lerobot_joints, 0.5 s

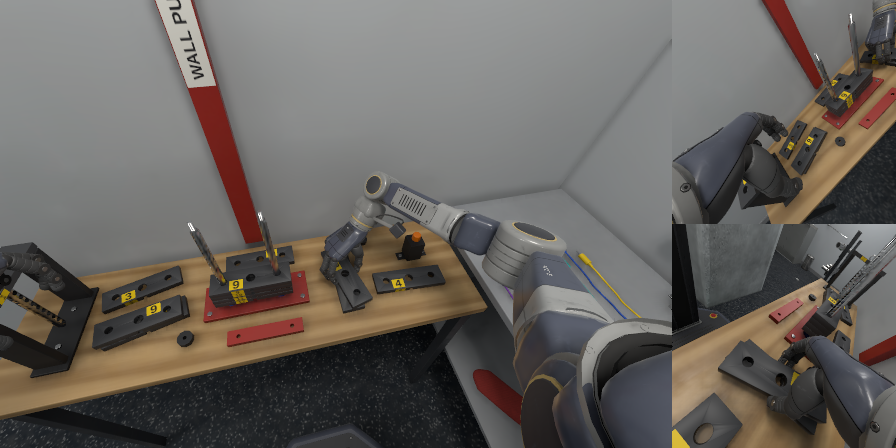R joints 30 65 -86 51 108 -82 -86, 494 -124 790, -16 -2 -99, -26 97 3, 49, tips 16 14 125, 24 78 126, 7 78 126, -10 43 56, -22 42 51. L joints 106 96 -75 117 105 -63 -3, 372 358 1048, 0 -1 -100, -96 28 0, 67, tips 15 -5 124, 24 -88 126, 6 -88 125, -9 -40 66, -22 -39 60. Torso joints 556. Base. Head -12 48. Camera 110 -16 1416, 66 -15 -74, -22 -98 0
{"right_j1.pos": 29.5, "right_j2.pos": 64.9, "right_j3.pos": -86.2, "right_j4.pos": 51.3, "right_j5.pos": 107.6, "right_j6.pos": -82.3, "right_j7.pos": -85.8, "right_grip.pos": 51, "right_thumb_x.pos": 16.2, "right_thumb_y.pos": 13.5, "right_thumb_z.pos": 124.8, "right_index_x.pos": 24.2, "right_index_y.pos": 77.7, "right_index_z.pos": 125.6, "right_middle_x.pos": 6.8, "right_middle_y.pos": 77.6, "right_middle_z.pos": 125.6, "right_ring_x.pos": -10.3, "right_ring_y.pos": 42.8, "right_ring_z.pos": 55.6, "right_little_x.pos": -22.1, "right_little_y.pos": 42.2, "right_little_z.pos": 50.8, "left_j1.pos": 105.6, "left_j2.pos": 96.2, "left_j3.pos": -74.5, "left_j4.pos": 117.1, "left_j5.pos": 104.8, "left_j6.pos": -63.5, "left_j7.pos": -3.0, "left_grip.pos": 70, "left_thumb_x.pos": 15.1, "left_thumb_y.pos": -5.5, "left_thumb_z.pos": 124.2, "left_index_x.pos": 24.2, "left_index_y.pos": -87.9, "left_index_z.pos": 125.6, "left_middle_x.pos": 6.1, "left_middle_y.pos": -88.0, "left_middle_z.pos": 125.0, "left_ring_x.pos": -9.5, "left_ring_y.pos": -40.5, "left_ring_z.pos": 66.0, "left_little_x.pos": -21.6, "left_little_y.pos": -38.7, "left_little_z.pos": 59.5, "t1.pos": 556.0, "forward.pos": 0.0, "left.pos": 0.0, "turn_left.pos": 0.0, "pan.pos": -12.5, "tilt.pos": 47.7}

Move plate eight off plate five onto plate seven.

{"right_j1.pos": 29.5, "right_j2.pos": 65.0, "right_j3.pos": -86.1, "right_j4.pos": 51.2, "right_j5.pos": 107.6, "right_j6.pos": -82.4, "right_j7.pos": -85.8, "right_grip.pos": 65, "right_thumb_x.pos": 16.2, "right_thumb_y.pos": 5.9, "right_thumb_z.pos": 124.8, "right_index_x.pos": 24.3, "right_index_y.pos": 86.0, "right_index_z.pos": 125.6, "right_middle_x.pos": 7.0, "right_middle_y.pos": 85.9, "right_middle_z.pos": 125.8, "right_ring_x.pos": -10.3, "right_ring_y.pos": 41.9, "right_ring_z.pos": 57.4, "right_little_x.pos": -21.4, "right_little_y.pos": 41.2, "right_little_z.pos": 52.3, "left_j1.pos": 93.0, "left_j2.pos": 95.5, "left_j3.pos": -84.3, "left_j4.pos": 128.3, "left_j5.pos": 89.5, "left_j6.pos": -53.2, "left_j7.pos": 9.6, "left_grip.pos": 71, "left_thumb_x.pos": 15.1, "left_thumb_y.pos": -4.7, "left_thumb_z.pos": 124.4, "left_index_x.pos": 24.2, "left_index_y.pos": -88.1, "left_index_z.pos": 125.6, "left_middle_x.pos": 6.1, "left_middle_y.pos": -88.1, "left_middle_z.pos": 125.0, "left_ring_x.pos": -9.5, "left_ring_y.pos": -40.5, "left_ring_z.pos": 66.1, "left_little_x.pos": -21.3, "left_little_y.pos": -38.8, "left_little_z.pos": 58.9, "t1.pos": 555.8, "forward.pos": 0.0, "left.pos": 0.0, "turn_left.pos": 0.0, "pan.pos": -12.5, "tilt.pos": 47.7}
